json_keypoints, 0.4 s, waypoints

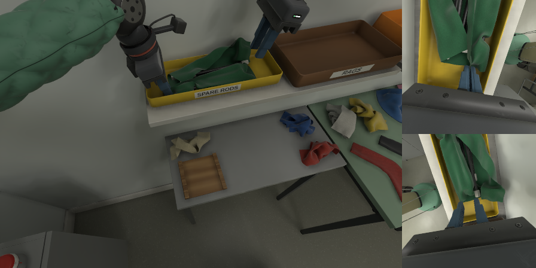R 798 -7 464, 5 24 -97, 100 1 6, 24. L 779 231 398, 1 -21 -98, -100 -2 0, 2. Base. Camera 417 211 748, 52 -9 -85, -21 -98 -3
{"right": {"points": [791.3, -35.3, 579.9, 775.6, -6.8, 462.3, 819.4, -6.5, 464.8]}, "left": {"points": [778.0, 256.7, 515.1, 767.8, 231.0, 397.8, 789.9, 231.4, 397.9]}, "base": [0.0, 0.0, 0.000]}

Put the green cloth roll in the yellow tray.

{"right": {"points": [791.8, -30.5, 579.9, 776.4, -0.6, 462.7, 820.2, -0.4, 465.2]}, "left": {"points": [777.6, 259.3, 517.7, 768.5, 231.2, 401.0, 788.5, 231.6, 401.1]}, "base": [-0.1, 0.0, 0.000]}
